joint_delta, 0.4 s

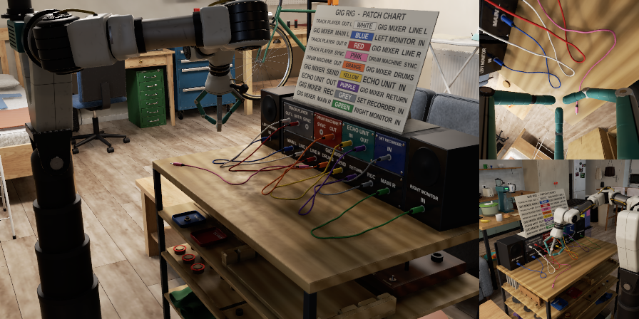R joints 97 30 -106 119 82 -58 -94, 515 64 123, 11 31 -95, -99 -6 -13, 16, tips 0 -14 167, 12 7 167, -13 7 168. Torso joints 417. Base. Camera -212 -1421 569, 45 84 -31, 88 -48 -2

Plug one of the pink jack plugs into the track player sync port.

R487466512495555503314499t500500500i500500500m500500500 T501 B500500500
